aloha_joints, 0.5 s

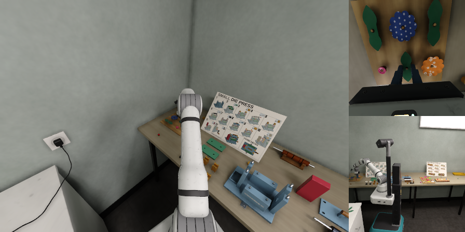R joints 34 57 61 0 62 -46, 640 -390 32, 0 0 -100, 21 -98 0, 22. Torso joints 442. Base. Head -32 36. Camera -3 103 688, 68 -43 -59, -54 -84 0
[0.592, 0.995, 1.073, -0.001, 1.079, -0.802, 0.20, 0.442, 0.000, 0.000, 0.000, -0.567, 0.635]

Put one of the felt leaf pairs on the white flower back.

[0.624, 0.875, 1.094, 0.009, 1.177, -0.725, 0.14, 0.442, 0.000, 0.000, 0.000, -0.567, 0.635]
